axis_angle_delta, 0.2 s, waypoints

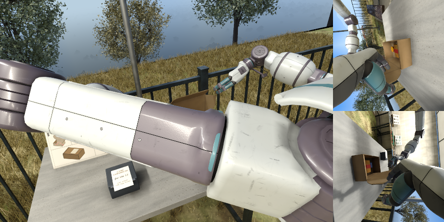R 816 -200 234, 58 46 -67, -52 85 14, 58, tips 21 19 153, 30 97 155, 6 97 155. L 784 181 179, 81 -29 -52, 44 88 19, 58, tips 21 -19 153, 30 -97 155, 6 -97 154. Base. Camera -52 454 722, 82 -30 -49, -40 -91 -10

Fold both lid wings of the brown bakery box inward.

right position: -1.4 1.2 -2.4; rotation: -0.47 -0.87 -0.16 9.3; gripper: 5.8; thumb: 0.0 0.0 0.0; index: 0.0 0.0 0.0; middle: 0.0 0.0 0.0
left position: 0.0 0.0 -0.1; rotation: 0.78 0.35 0.51 0.1; gripper: 5.8; thumb: 0.0 0.0 0.0; index: 0.0 0.0 0.0
base: 0.0 0.0 0.0
